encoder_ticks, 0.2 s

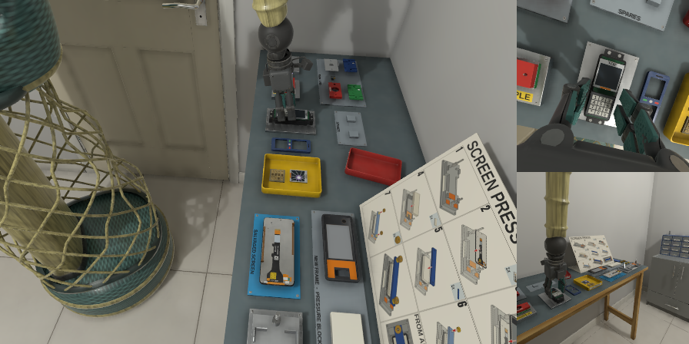R joints 119 -6 -6 108 41 -2 -9, 712 -258 53, 17 -11 -98, -48 -88 1, 52. Torso joints 819. Base. Camera 303 -920 680, 28 58 -77, 91 -41 3
3404,1978,1979,3278,2519,2026,1942,52,819,0,0,2048

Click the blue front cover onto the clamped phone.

3412,1976,1976,3281,2518,2020,1942,52,819,0,0,2048
